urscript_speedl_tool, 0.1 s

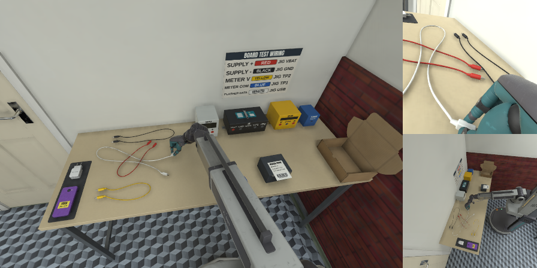R -148 812 638, -23 94 -25, -74 0 67, 0, tips 15 42 122, 16 60 122, 7 33 71, -8 29 64, -17 31 57. Base. Head 0 46. Camera 849, 0 72 69, 100 0 0

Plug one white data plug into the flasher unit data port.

speedl(in_tool([-0.062, 0.018, -0.027, 0.32, 0.02, -0.93]), a=5)
rq_move(255)
set_thumb([0.000, 0.000, 0.000])
set_index([0.000, 0.000, 0.000])
set_middle([0.000, 0.000, 0.000])
set_ring([0.000, 0.000, 0.000])
set_little([0.000, 0.000, 0.000])
set_base([0.000, 0.000, 0.00])
set_head([0.00, 0.00])
